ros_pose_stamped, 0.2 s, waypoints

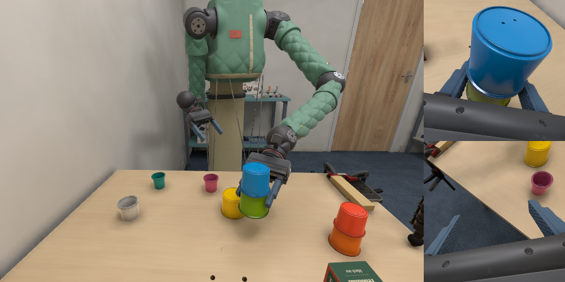R 504 -270 159, 66 41 -63, 53 -85 0, 101. L 907 -262 125, 58 -68 -45, -76 -64 0, 68. Camera 1275 -456 426, -91 22 -35, 24 97 -2
right_pose: {position: {x: 0.5045, y: -0.2701, z: 0.1590}, orientation: {x: -0.867, y: -0.251, z: -0.413, w: 0.120}}
right_gripper: {position: 0.1013}
left_pose: {position: {x: 0.9074, y: -0.2623, z: 0.1247}, orientation: {x: 0.772, y: -0.360, z: 0.475, w: 0.219}}
left_gripper: {position: 0.0678}

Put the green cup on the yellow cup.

right_pose: {position: {x: 0.5043, y: -0.2700, z: 0.1593}, orientation: {x: -0.867, y: -0.251, z: -0.413, w: 0.120}}
left_pose: {position: {x: 0.8559, y: -0.2741, z: 0.1317}, orientation: {x: 0.751, y: -0.403, z: 0.462, w: 0.246}}
left_gripper: {position: 0.0655}
